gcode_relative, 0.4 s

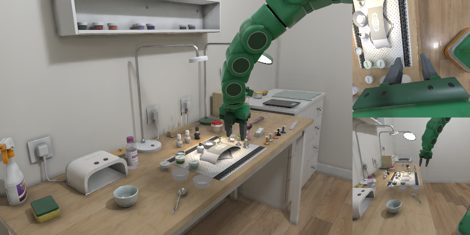R 494 404 173, 32 -16 -93, -63 -77 -9, 44. Camera -439 663 511, 96 -5 -27, -6 -100 -4

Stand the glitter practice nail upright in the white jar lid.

G91 G1 X66.2 Y-31.3 Z-15.4 A-6.3 B-5.9 C14.0 S44.1
